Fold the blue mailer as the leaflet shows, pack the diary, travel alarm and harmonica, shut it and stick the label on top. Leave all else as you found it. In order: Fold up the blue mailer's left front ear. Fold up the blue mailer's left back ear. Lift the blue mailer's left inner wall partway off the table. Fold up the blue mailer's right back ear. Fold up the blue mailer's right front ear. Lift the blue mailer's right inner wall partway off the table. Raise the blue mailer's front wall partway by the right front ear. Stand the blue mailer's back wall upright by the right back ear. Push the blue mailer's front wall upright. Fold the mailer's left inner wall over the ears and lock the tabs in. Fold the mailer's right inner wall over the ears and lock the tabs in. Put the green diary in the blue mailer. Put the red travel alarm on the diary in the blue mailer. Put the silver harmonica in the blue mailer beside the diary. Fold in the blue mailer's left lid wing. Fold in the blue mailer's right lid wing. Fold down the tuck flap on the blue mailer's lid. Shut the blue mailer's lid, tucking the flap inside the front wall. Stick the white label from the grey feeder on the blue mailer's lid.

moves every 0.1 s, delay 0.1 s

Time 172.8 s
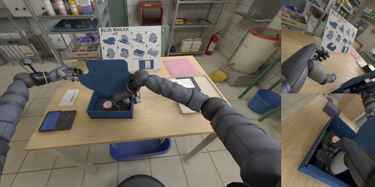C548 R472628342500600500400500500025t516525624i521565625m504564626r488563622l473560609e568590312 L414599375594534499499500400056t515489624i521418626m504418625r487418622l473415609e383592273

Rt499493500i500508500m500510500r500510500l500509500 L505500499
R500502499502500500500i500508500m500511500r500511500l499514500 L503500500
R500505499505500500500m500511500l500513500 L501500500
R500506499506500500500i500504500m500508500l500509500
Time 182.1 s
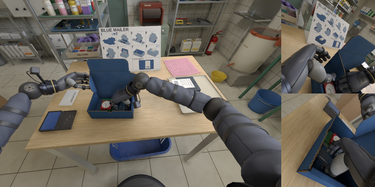C548 R472628342498600509400498499041t515521623i521576625m504577625r488578622l473579610e570590312 L433596357594534500500501400048t515486624i521423626m504424625r487423621l472421609e376596255

R502503501 L466498520t500497500
R502493501 L466497524
R502483501 L474498521
R500476501t500498500m500501500 L488499510
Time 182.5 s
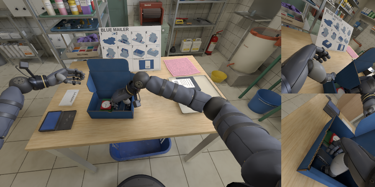C548 R472626341500600508400500500044t515518624i521577625m504577625r488578622l473579610e570589311 L418595365594534500500501400045t515484624i521423626m504424625r487423621l472421609e378595261

R500481499
L500499499
hold
hold
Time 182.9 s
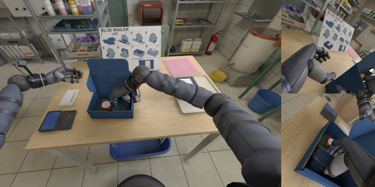C548 R472620341500600509400500500046t515516624i521577625m504578625r488578622l473579609e570586313 L417595367594534500500501400045t515484624i521423626m504424625r487423621l472421609e379594265

hold
R500500500
L500500499
L500500498
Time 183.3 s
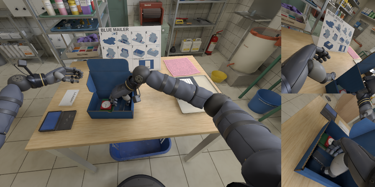C548 R472620341500600509400500500046t515516624i521577625m504578625r488578622l473579609e570586313 L417595367594534500500501400045t515484624i521423626m504424625r487423621l472421609e378594264

hold
L501499499
hold
hold
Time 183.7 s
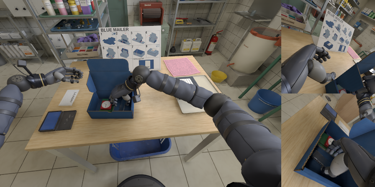C548 R472620341500600509400500500046t515516624i521577625m504578625r488578622l473579609e570586313 L417595366594534500500501400045t515484624i521423626m504424625r487423621l472421609e378594264

R503478497t500497500i500504500m500503500r500504500l500504500 L500500481502504506500t500497500i500504500m500503500r500503500l500504500e489494486
R506457494t500495500i500505500m500505500r500505500l500506500 L500498462504509512500t500488500i500512500m500511500r500511500l500512500e480488472
R509453492500501500500m500504500 L500496448505511516500i500513500m500511500r500512500l500512500
R512463492498503500500 L502496442506513517500t500489500i500513500m500512500r500512500l500512500
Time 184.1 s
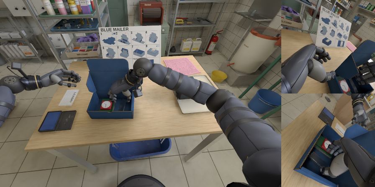C548 R474608340500600509400500500053t515513624i521581625m504581625r488582622l473584610e571582314 L417595356589545494492504400032t515477624i521431626m504430625r487430621l472428609e374591258

R520473495493508503500 L504497443507514519500t500490500i500506499m500505500r500505500l500505500
R529481499487515505500 L507497448508515521500t500495500i500505499m500505500r500505500l500505500
R537486502481522508500 L515498457509515523500m500504500r500504500l500503500
R543487505477527510500 L523500467511515525500t500499499i500501500m500501500
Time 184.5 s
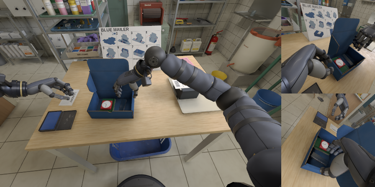C548 R484598338495600496401496516055t515512624i521582625m504582625r488583622l473585609e578578314 L418595332570570485471509405012t515467624i521441625m504439625r487439621l472437609e365581241

R546489506474530512500 L534504478515516528500t501490497i500505499m500502499
R547492508473532513500e548505469 L544509487516516529500t500498500i499500500m500501500
R544496509474532513500 L548513498515515527500t500491498i500504499m500503499
R540498509476530514500 L547514508513513524500t501486495i500507498m500505499
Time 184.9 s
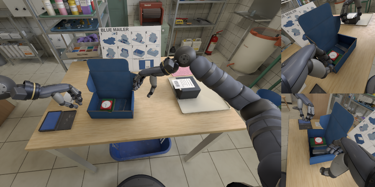C548 R502593340468589468421494560055t515512624i521582625m504582625r488583622l473585609e597581303 L432599324532594491446511417005t516462623i521443624m504441625r487441621l472439609e363576241

R531500511480527514500 L547516520509512521500t500501500i500499500m500500501
R523503516484525515500 L545517529506510518500t499508502i500496501
R512507528488524517500 L533521529503507512500t499509503
R504511540492525519500 L519525523502504506500i500498501m500499500
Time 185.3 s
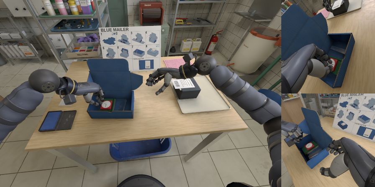C548 R513593345436568465451500587055t515512624i521582625m504582625r488583622l473585609e611584289 L450606333503600500431502428004t515462623i521443625m504442625r487441621l472439609e375588265

R496513547494526520500 L506528517
R491514550496525519500 L499529513
R490513547497522517500 L498525508
R492511539498519514500 L500519503
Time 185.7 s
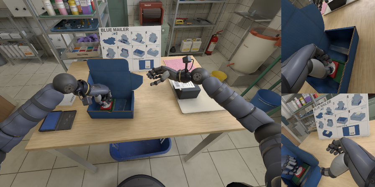C548 R511597367411544488486499599055t515511624i521582625m504582625r488583622l473585609e608593287 L453618341500600500429500430009t515465624i521441625m504442625r487441621l472439609e382593271

R495507522499511508500 L500513500
R497502507500504503500 L500509499
L499508499
hold
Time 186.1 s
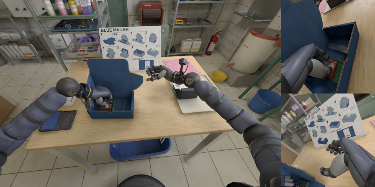C548 R509599375406534500500500600056t515511624i521582625m504582625r488583622l473585609e602598288 L453621341500600502429501429008t514465624i521441625m504442625r487441621l472439609e382595270

hold
Lt501500501
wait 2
R499501503
Lt502501500
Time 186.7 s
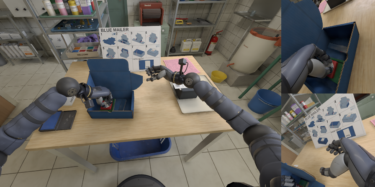C548 R509599375406534500500500600056t515511624i521582625m504582625r488583622l473585609e602598288 L453621341500600501429501429007t514464625i521441625m504442625r487441621l472439609e382595270

hold
R500501502
hold
hold
R486501501
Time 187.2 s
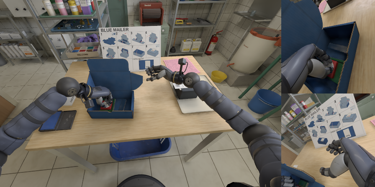C548 R508599376406534500500500600056t515511624i521582625m504582625r488583622l473585609e601598288 L453621341500600501429501429008t515465624i521442625m504442625r487441621l472439609e382595270

R474501500
R475500495 L499508499499500500500
R484500490
R492501483 L500508499
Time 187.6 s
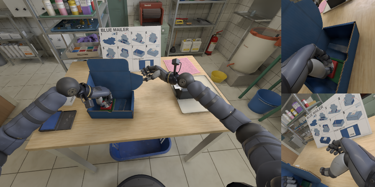C548 R501599375406534500500500600056t515511624i521582625m504582625r488583622l473585609e597600290 L453621341500600501429501430008t515464624i521442625m504442625r487441621l472439609e382595270

R496501479e507504489 Lt501501501
R496501477 Li501500500
R494500477
R490499480
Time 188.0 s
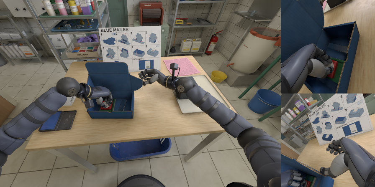C548 R498599366406534500500500600054t514513624i521582625m504582625r488583622l473585609e598603286 L453621341500600501429501430008t515464624i521442625m504442625r487441621l472439609e382595270

R485498483t501496500
R482496485 Li499500500
R482493488t503494501
R487495493t503493501
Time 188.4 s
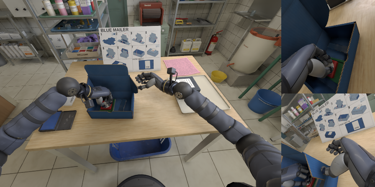C548 R493598358406534500500500600052t513515624i521582625m504582625r488583622l473585609e596607283 L453621341500600501429500430007t515464625i522442625m504442625r487441621l472439609e382595270

Rt503494501 Lt501502500
hold
hold
R495498501t501501500i500496500m500496500r500496500l500497500 Lt501502501
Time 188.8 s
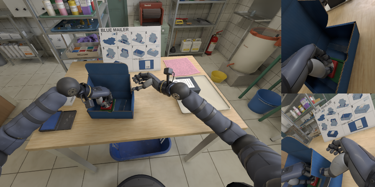C548 R490597356406534500500500600058t515509625i521582625m504582625r488583622l473585609e594609284 L453621341500600501429501430007t515464624i521442625m504442625r487441621l472439609e382595270

R490496501t500503499i500495500m500495500r500495500l500496500
R487494500i500495500m500495500r500495500
R487493501t500504500i500495500m500495500r500495500l500497500
R488493502t501505500i500495500m500495500r500495500l500497500 Li501499500
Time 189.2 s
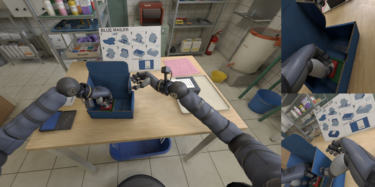C548 R487595356406534500499500600051t514512624i521578625m504578625r488578622l473581610e591609285 L453621341500600501429501430007t515464624i521442625m504442625r487441621l472439609e382595270

R490493503i500495500m500495500r500495500l500496500 Lt501503501
R491492504t501505500i500495500m500495500r500495500l500497500
R491492505t501505500i500495500m500495500r500495500l500496500
R491494505t501505500i500495500m500495500r500495500 Li499500500
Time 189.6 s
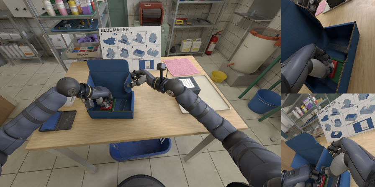C548 R483592357406534500499500600041t514516624i521572625m504572625r488572622l473577609e587610288 L453621341500600501429501430008t515464624i522441625m504442625r487441621l472439609e382595270

R492495505t501505500i500498500m500495500r500495500l500496500 Lt500503501
R493497505t502500500i500501500m500495500r500495500l500496500
R493499504m500495500r500495500l500496500 Lt500504501
R493500503t502509499i500496499m500499499r500496500l500491500
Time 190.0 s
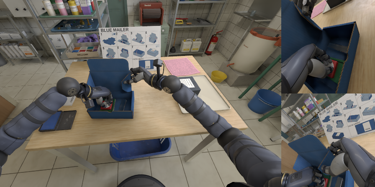C548 R480589358406534500500500600033t513519624i521568625m504566625r488566622l473573609e584609291 L453621341500600501429501430008t515464624i521441625m504442625r487441621l472439609e382595270

R493501503m500501499
R493501504t502510499i500495500r500498500l500494500
R494501504i500496500m500498500l500497500
R495501503t501506499i500496500m500497500l500497500
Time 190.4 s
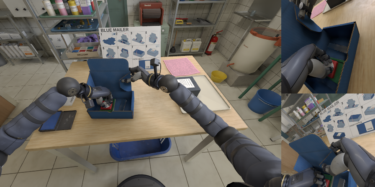C548 R477589359406534500499500600026t514525624i521565625m504565625r488562622l473564610e581609292 L453621341500600501429501430008t515464624i521441625m504442625r487441621l472439609e382595270

R496501502t501507499i500495499m500496500r500498499
R497501502t501508499i500495499m500496500l500497500
Rt502508498i500494498m500496499l500497500
Rt502509498i500494498m500496499l500497500
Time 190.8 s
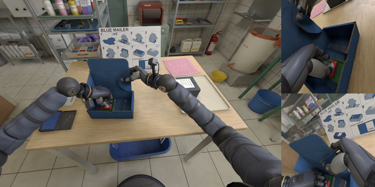C548 R476589360406534500500500600016t514530623i521561625m504561625r488560621l473561610e579610293 L453621341500600501429501430008t515465624i521441625m504442625r487441621l472439609e382595270

Rt501509498i500494499m500496499l500497500
Rt501508498i500494499
Rt501509498i500494499m500496500l500498500
Rt501509497i499493498m500496499r500499500l500498500
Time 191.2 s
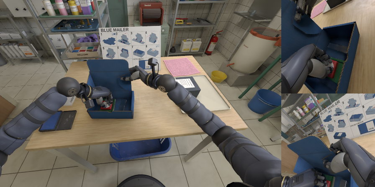C548 R476589360406534500500500600006t515536622i521557624m504557624r488560621l473558610e579610293 L453621341500600501429501430008t515464624i521441625m504442625r487441621l472439609e382595270

Rt501511497i499492498m500495499l500498500 Lt501504502
Rt501513496i499491497m501495498l500497500 L499506499t501509501i500496500m500495500r500495500l500496500
Rt501514495i500491497m501494498r500499500 L500492494t501520501i500487500m500487500r500490500l500488500
Rt501516494i500490496l500497500 L502474488t501526500i500485500m500486500r500485500l500487500
Rt501517493i500489496m500493497r500499500l500498499 L503455485500499499500t500516499m500489500r500489500l500489500
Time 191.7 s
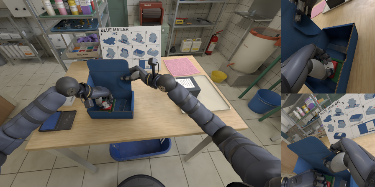C548 R476589360406534500500500600004t515536623i521555624m504555624r488559621l473554610e580610292 L453618339500600500429500430028t516476625i521433625m504433625r487434621l472431609e382594270

Rt501519493i499488496r500498500l500498499 L503446483498496497500t499502499m500494500r500493500l500494500
Rt501520493m500492497l501498499 L501441483494489492500t499495499
Rt502522492i499487495 L499438485489483486500t499495500
Rt502523490i499486494m501491496r500498499 L499436491487480482500
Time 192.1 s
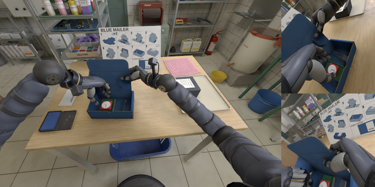C548 R476589360406534500500500600003t515536623i521554625m504555625r488557621l472554609e580610292 L455595332508600495437502422043t515483624i521426625m504425625r487425621l472423609e380588273

Rt502524490 L501435500487479481500
Rt502525489i498485494 L507436513489479480500
L513441525491480481500
Rt502527488i499484493m500490495 L515460537495485487500
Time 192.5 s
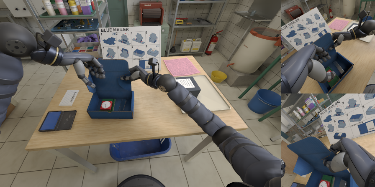C548 R476589360406534500500500600003t515536623i520554625m504554625r488556620l473554609e580610292 L458567334539591486465501407041t515482624i521426625m504425625r487425621l472423609e381579281

Rt503528487i501483492m500489495r500499500 L514481546498491494500
L512495558500494498500
Rt503530486i500482492 L510500565
Rt500525489i493488495m501492496 L510504555500497500500
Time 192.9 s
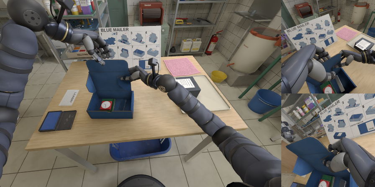C548 R476590360406534500500500600003t516535624i527552625m503553625r488555620l473553609e580610292 L464559355549587488477500403041t515482624i521426625m504425625r487425621l472423609e392573294

Rt500523490i495489495 L511509539499497501500
Rt502526489i502486494m501491495r500499500 L511520525496498502500
Rt502529486i500484492m501489494 L510529515494500502500
Rt502532484i499482491m501488493r501498499 L506523508496500501500
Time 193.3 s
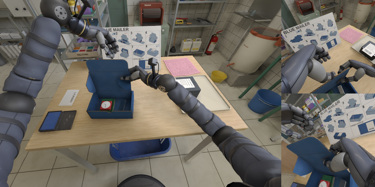C548 R476589360406534500500500600003t516536623i521554625m503554625r487555620l473553609e580610292 L468564370548586485479494402041t515482624i521426625m504425625r487425621l472423609e402570302

Rr501497499
L500501500
Rr500499500
L500500499
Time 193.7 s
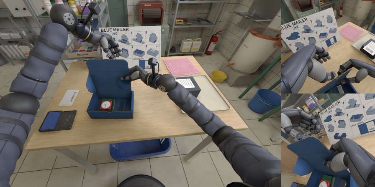C548 R476589360406534500499499600002t515536623i519554625m502554625r488554620l472553609e580610292 L470568372548586483479492402041t515482624i521426625m504425625r487425621l472423609e404572302

L499500494
L499500488
L499500483
L499501482
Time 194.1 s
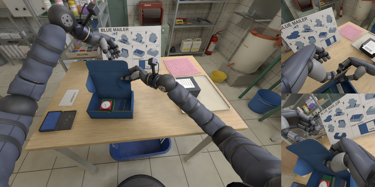C548 R476589360406534500499499600002t515536623i519553625m502553625r488554621l472553609e580610292 L469568368547586483480492402040t515480624i521426625m504425625r487425621l472423609e403573301

L499503483
L500505484499500500500
Rt502533484i501485493m503488493r500498499 L500507484498500500500t500506500
L500510486497501501500t500508501
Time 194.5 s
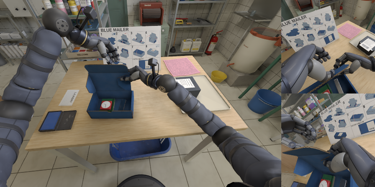C548 R476589359406534499499499600003t514535624i519552624m502553624r488554621l472554609e580610292 L469569361548586483480492402035t515475624i521426625m504425625r487425621l472423609e399575298

L501512488496501501500t500510501
Ri494491496 L501515490495500501500t499511501
L501518492495500501500t499511501
L501518494496500501500t498512501
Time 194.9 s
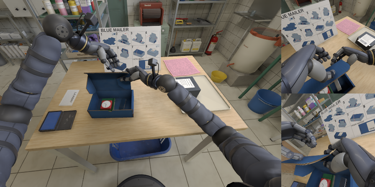C548 R476589359406534499499499600003t513533624i524550624m502552624r487555620l472555610e580610293 L469573356547586478480486403037t517477624i521426625m504425625r487425621l472423609e397578297

Rt505536482i498490495 L501513497497500501500
Lt497511501
Lt497509501
hold
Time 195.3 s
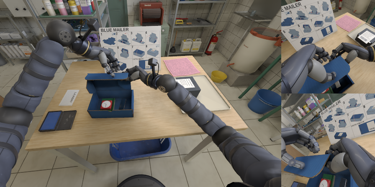C548 R476589359406534499499499600003t513534624i522551624m502553624r487555621l472555610e580610293 L469577355546585476480483403044t516484624i521426625m504425625r487425621l472423609e397579296

L500502500t497504500
Rt505535483i498489495m503487493 Lt497502500
L500503500t497501500
L500507501t497500500
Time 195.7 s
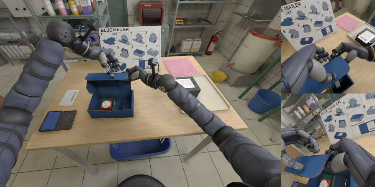C548 R476589360406534499499499600003t513534624i522551624m501553625r487555621l472555610e580610293 L469577355546585475480483403046t516486625i521426625m504425625r487425621l472423609e397579296

Rm504487492 L500511501500499500500t497499500
L500513501501498500500
L500514501t497497500
L500512502501499500500
